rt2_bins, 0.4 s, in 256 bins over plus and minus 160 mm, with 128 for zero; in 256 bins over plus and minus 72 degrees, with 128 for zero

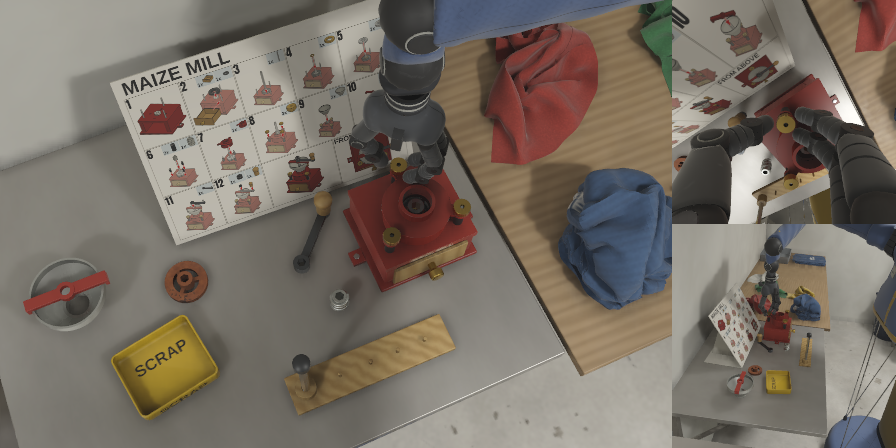R 694 -286 144, 0 1 -100, -71 -71 -1, 26, tips 0 -25 176, 15 24 178, -15 23 178. Base. Camera 249 66 1213, 35 -19 -92, -50 -86 -1

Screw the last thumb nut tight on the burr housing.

0 127 128 128 128 128 202 211 128 128 128 128 128 128 128 128 128 128 128 128
